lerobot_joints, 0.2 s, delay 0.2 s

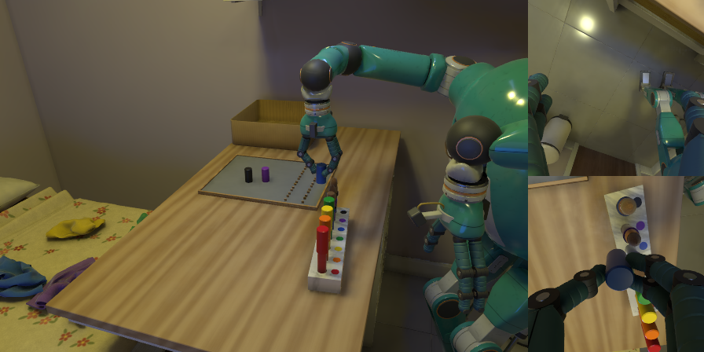R joints 118 41 -77 83 104 -93 -83, 513 -20 974, -5 1 -100, -88 48 5, 15, tips 0 -16 145, 12 17 147, -12 15 146. L joints 112 109 -87 125 -75 83 -51, 375 378 955, 0 0 -100, 0 -100 0, 126, tips 0 75 145, 12 -74 147, -12 -74 147. Torso joints 419. Camera 707 899 1411, -5 -90 -44, -100 8 -4
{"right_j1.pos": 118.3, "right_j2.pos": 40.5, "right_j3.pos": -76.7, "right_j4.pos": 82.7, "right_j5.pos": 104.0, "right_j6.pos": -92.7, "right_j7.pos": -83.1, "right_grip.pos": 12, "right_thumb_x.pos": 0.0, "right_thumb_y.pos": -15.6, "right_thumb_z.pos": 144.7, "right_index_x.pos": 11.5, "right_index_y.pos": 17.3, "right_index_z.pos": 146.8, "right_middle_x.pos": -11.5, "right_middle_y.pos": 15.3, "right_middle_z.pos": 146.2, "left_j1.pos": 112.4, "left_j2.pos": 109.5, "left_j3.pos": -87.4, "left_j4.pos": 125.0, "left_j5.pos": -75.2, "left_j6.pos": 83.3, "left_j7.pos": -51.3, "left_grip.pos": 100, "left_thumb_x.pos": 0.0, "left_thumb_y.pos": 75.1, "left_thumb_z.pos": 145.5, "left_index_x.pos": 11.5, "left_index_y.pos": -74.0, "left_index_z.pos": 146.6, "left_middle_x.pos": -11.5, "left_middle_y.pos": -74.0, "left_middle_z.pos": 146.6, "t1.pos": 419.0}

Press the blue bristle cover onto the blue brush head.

{"right_j1.pos": 119.2, "right_j2.pos": 35.8, "right_j3.pos": -75.8, "right_j4.pos": 81.8, "right_j5.pos": 104.1, "right_j6.pos": -92.6, "right_j7.pos": -79.1, "right_grip.pos": 0, "right_thumb_x.pos": 0.0, "right_thumb_y.pos": 12.2, "right_thumb_z.pos": 128.8, "right_index_x.pos": 11.5, "right_index_y.pos": -8.2, "right_index_z.pos": 134.3, "right_middle_x.pos": -11.5, "right_middle_y.pos": -6.2, "right_middle_z.pos": 136.2, "left_j1.pos": 112.4, "left_j2.pos": 109.5, "left_j3.pos": -87.4, "left_j4.pos": 125.0, "left_j5.pos": -75.2, "left_j6.pos": 83.3, "left_j7.pos": -51.3, "left_grip.pos": 100, "left_thumb_x.pos": 0.0, "left_thumb_y.pos": 75.1, "left_thumb_z.pos": 145.4, "left_index_x.pos": 11.5, "left_index_y.pos": -74.0, "left_index_z.pos": 146.6, "left_middle_x.pos": -11.5, "left_middle_y.pos": -74.0, "left_middle_z.pos": 146.6, "t1.pos": 419.0}
